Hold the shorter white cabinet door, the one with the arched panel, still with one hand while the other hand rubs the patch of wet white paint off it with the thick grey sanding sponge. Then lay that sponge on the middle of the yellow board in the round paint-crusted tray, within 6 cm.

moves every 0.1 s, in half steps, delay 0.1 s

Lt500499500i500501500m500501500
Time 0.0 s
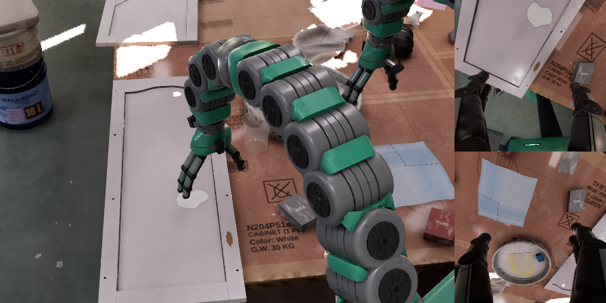C541 R586728565500600500416500446126t500425646i512574647m488574647e611630514 L490745508500600500584500554126t500575645i512426647m488426647e518644461

R492508492t500506500i500494500m500494500 L492508494t500494500i500506500m500506500
R480520482502500500500t500512500i500489500m500489500 L482522484500502500500t500488500i500512500m500512500
R466536472502498502500t500511500i500489500m500489500 L470538472t500489500i500511500m500511500
R454546463504498502500t500509499i500490499m500490499 L461552459500504500500t500491500i500511500m500511500
R445554455504498502500t500507500i500490500m500490500 L453562451500506500500t500493500i500511500m500511500
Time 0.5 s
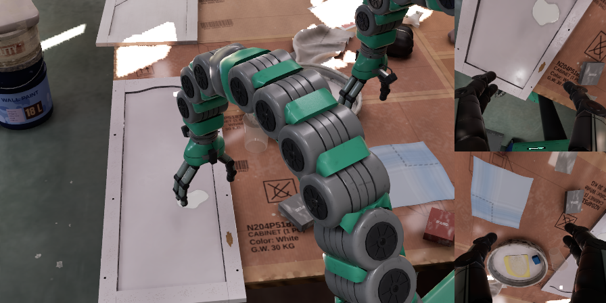C541 R581734560499600501416500446108t500437646i512562647m488562647e608632512 L485751504500600500585500553107t500563646i512438647m488438647e514646459

R439562447504498504500t500506500i500496500m500496500 L447566447500506500500t500494500i500510500m500510500
R437564447506498504500t500506500i500496500m500496500 L447568447t500494500i500504500m500504500
R437566447506500504500t500504501i500492500m500492500 L449568451500504502500t500494500i500503500m500503500
R437566445504498504500t500497500i500498500m500498500 L457568455500504502500t500500501i500504500m500504500
R435564447504498506500t500501500 L462566464500504502500t500487501i500515500m500515500
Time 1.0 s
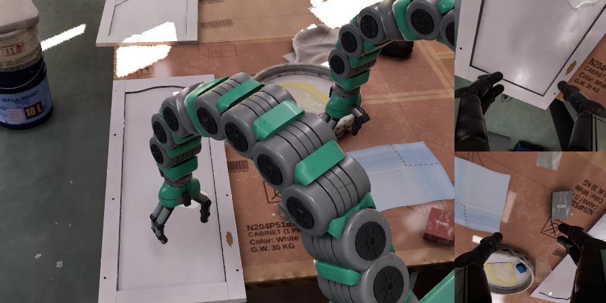C541 R564751547497600506417501445089t500445646i512551647m488551647e594639504 L472769491501600499587500549088t500554646i512449647m488449647e501655455

R437566447504498506500t500511500i500493500m500493500 L470566472t500498499i500501500m500501500
R439570447504498504500t500502500i500501500m500501500 L480564480500502500500t500492499i500504500m500504500
R445572453504498504500 L488558488502502500500t500504499i500493500m500493500
R456574461504498504500t500496499 L494550492
R468570476504498504500t500498499 L496542496
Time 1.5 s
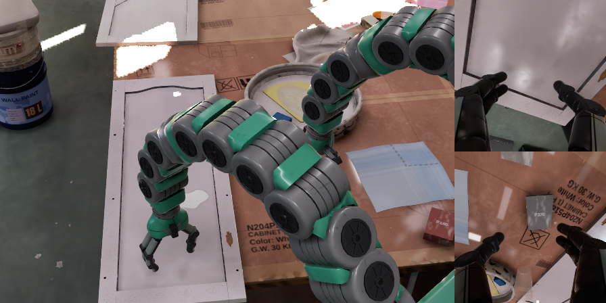C541 R548770534494599509418500443088t500447646i512552647m488552647e579649498 L466786485501600500588499547079t500549646i512453647m488453647e491666454

R482566484 L498536498
R492556490502500502500 L500528500
R498544496 L502520500
R498524500 L502512498
R498510500500498502500
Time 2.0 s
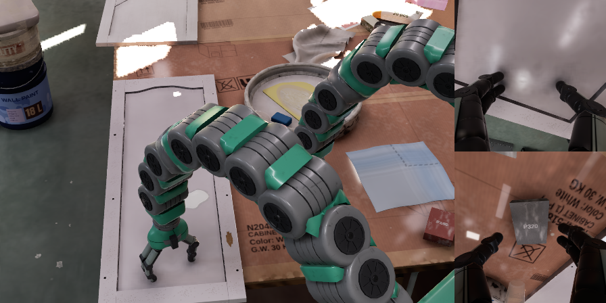C541 R545785530493599511418501443090t500446645i512553647m488553647e570660499 L465793485500600500588500547084t500551646i512450647m488450647e489672456

hold
hold
R500502500t500502500
R500512500t500508500i500495500m500495500 Li500501500
R498524498t500513500i500489500m500489500
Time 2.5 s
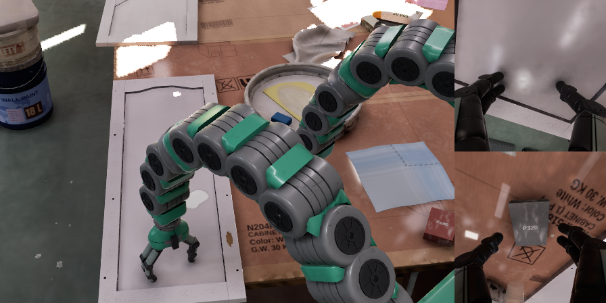C541 R544786530492599511418500442089t500447645i512553647m488553647e570661500 L465793485499600500589501546084t500551646i512450647m488450647e489671457

R498532498i500489500m500489500 Lm500501500
R500534498i500496500m500496500 L500504500
R502530500t500503500i500495500m500495500
R502522500t500494500i500498499m500498499
R500510500t500501500i500491499m500491499
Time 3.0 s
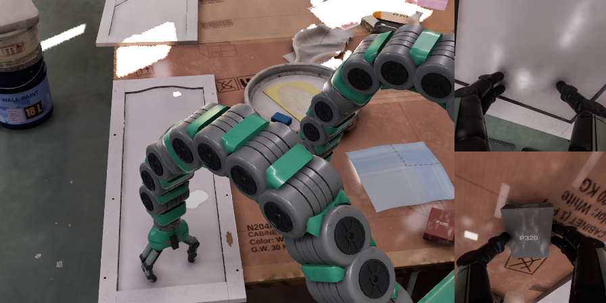C541 R544793530492599511418500442066t500458645i512542647m488542647e567666503 L465793485499600500589501547084t500551646i512450647m488450647e489672457

Rt500501500i500499500m500499500
Rt500507500i500499500m500499500
Rt500503500i500502500m500502500
Rt500503500i500501500m500501500
hold
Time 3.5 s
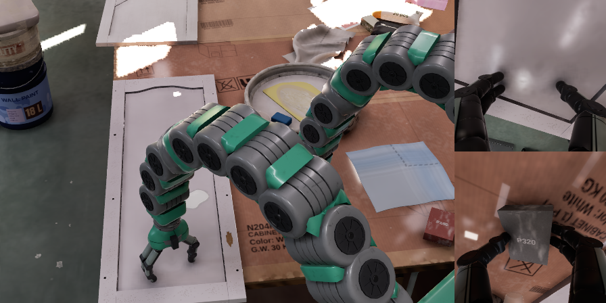C541 R544794530492599511418500442063t500459645i512539646m488539646e567667503 L465793485499600500588501547084t500551646i512450647m488450647e489672457

hold
R498482500e502488486 L500506500
R494462500500498500500e508472478
R478448504500490500500 L500508500
R460446507500482500500
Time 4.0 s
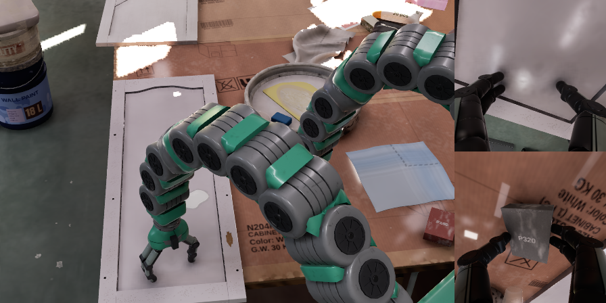C541 R543788530492599511419500441062t500460645i512539646m488539646e567664501 L465793485499600500588501547084t500552646i512450647m488450646e489672457

R438462513500472500500 Lt500499500
R428482513500466500500
R420494515500464500500
R422498513500464500500
R418500515500464502500
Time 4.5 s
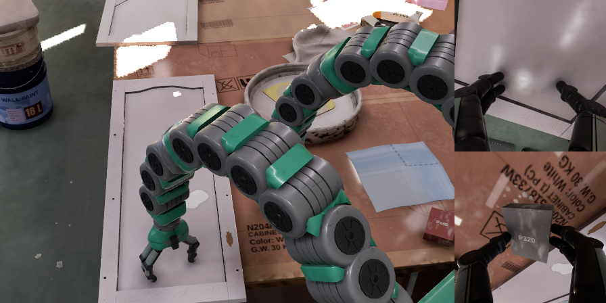C541 R525781533490599509438501421062t500460645i512539646m488539646e563662502 L465793485499600500588501547084t500552646i512450646m488450646e489672457

R422502513500466502500
R420500515500464504500 Lm500499500
R420500515500464502500 Lm500499500
R420502515500464502500 Lm500500501
R418500515500464504500 Lm500500501
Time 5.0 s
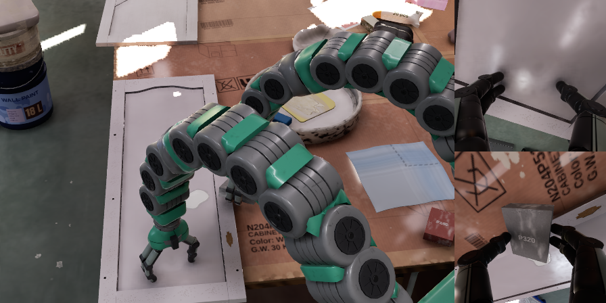C541 R504781537488599504467500405062t500460645i512539646m488539646e553668509 L465793485499600500588501547084t500551646i512450646m488450646e489672457

R422502513500464502500
R422500515502466502500
R428504513502468502500 Lt500499499
R434510511500472502500
R448520509500476502500 Lt500499500
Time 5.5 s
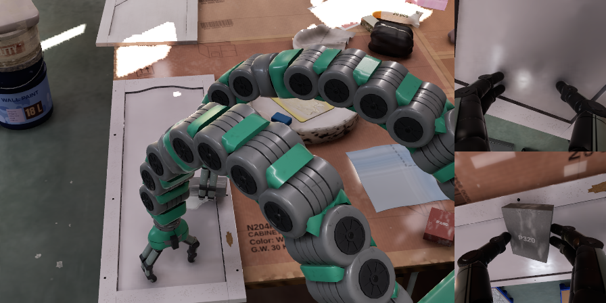C541 R484781541487599500498500400062t500460645i512539646m488539646e541678514 L465793485499600500588501547083t500551645i512450647m488450647e489672457

R460528507500482502500 Li500499500
R474530504500488504500 Lt500501501i500499500
R488530502
R498518500
hold
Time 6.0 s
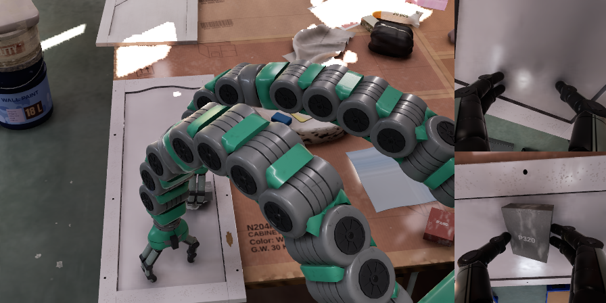C541 R476788542486599498510499401062t500460645i512539646m488539646e534689517 L465793485499600500588501547083t500550646i512450647m488450647e489672457

Lm500499500
hold
hold
Rt500500501 Lt500502500
hold
